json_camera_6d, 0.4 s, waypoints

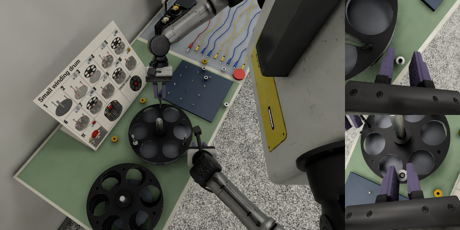R -47 -77 858, 2 95 31, -100 2 0, 17. L 98 122 854, 0 -24 97, 100 -2 0, 28. Base. Camera 880, -1 -46 -89
{"right": {"position": [-0.047, -0.077, 0.858], "rotation": [0.008, 0.309, -0.951, -1.000, 0.019, -0.002], "gripper": 0.017}, "left": {"position": [0.098, 0.122, 0.854], "rotation": [-0.019, -0.969, -0.245, 1.000, -0.020, 0.000], "gripper": 0.028}, "base": [0.000, 0.000, 0.000]}

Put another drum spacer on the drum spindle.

{"right": {"position": [-0.046, -0.049, 0.912], "rotation": [0.007, 0.311, -0.951, -1.000, 0.018, -0.002], "gripper": 0.000}, "left": {"position": [0.098, 0.122, 0.854], "rotation": [-0.019, -0.969, -0.245, 1.000, -0.020, 0.000], "gripper": 0.028}, "base": [0.000, 0.000, 0.000]}
